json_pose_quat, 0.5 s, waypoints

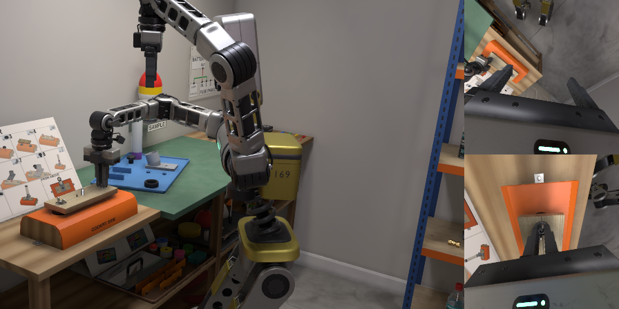R 478 -177 116, 0 0 -100, -91 41 0, 12. L 308 147 514, 0 0 -100, 0 100 0, 110. Base. Camera 241 1430 696, -11 -95 -28, -99 10 7
{"right": {"position": [0.478, -0.177, 0.116], "rotation": [0.001, 0.542, -0.841, -0.001], "gripper": 0.012}, "left": {"position": [0.308, 0.147, 0.514], "rotation": [0.000, 0.000, -1.000, 0.001], "gripper": 0.110}, "base": [0.000, 0.000, 0.000]}

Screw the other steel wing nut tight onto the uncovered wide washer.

{"right": {"rotation": [0.002, 0.555, -0.832, -0.005], "gripper": 0.040}}
